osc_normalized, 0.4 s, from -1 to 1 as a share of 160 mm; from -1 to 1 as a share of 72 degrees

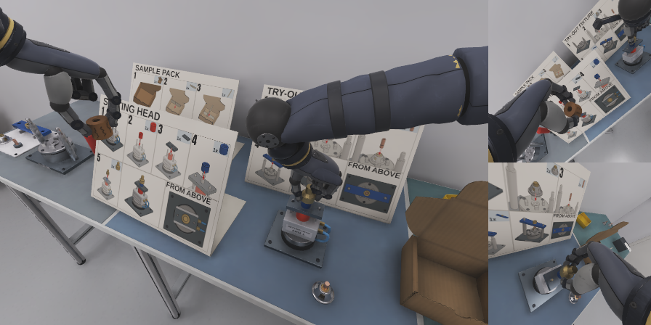R 486 -109 161, 0 0 -100, 29 -96 0, 23, tips 15 27 124, 25 64 126, 6 65 126, -9 41 58, -21 40 53. L 466 270 331, 0 0 -100, -86 51 0, 25, tips 16 -26 124, 24 -66 125, 7 -66 125, -10 -43 56, -22 -42 51. Base. Camera 136 6 533, 77 5 -64, 6 -100 0

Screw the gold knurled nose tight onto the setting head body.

[-0.002, -0.002, -0.003, -0.001, 0.001, -0.643, 0.83, 0.000, 0.000, 0.000, 0.000, 0.000, 0.000, 0.000, 0.000, 0.000, -0.003, 0.005, -0.009, 0.000, 0.000, 0.000, 0.000, 0.000, 0.000, 0.000, 0.000, 0.000, 0.79, 0.000, 0.000, 0.000, 0.000, 0.000, 0.000, 0.000, 0.000, 0.000, 0.000, 0.000, 0.000, 0.000, 0.000, 0.000, 0.000, 0.000, 0.000]
